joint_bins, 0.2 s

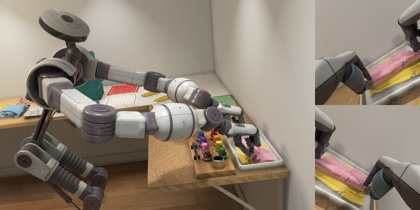R joints 111 60 -94 85 45 -33 52, 924 -424 61, 28 1 -96, 96 0 28, 0, tips 16 40 152, 27 55 152, 9 56 79. L joints 101 2 -79 70 18 -72 73, 921 -219 60, 27 0 -96, -96 0 -27, 0, tips 22 -40 153, 28 -58 153, 9 -56 78. Torso joints 377. Base. Camera 589 -1621 759, -3 94 -34, 99 -2 -13

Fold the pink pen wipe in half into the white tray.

131 128 124 127 143 123 118 0 128 128 128 128 128 128 128 128 128 128 127 129 127 137 125 124 0 128 128 128 128 128 128 128 128 128 127 128 128 128
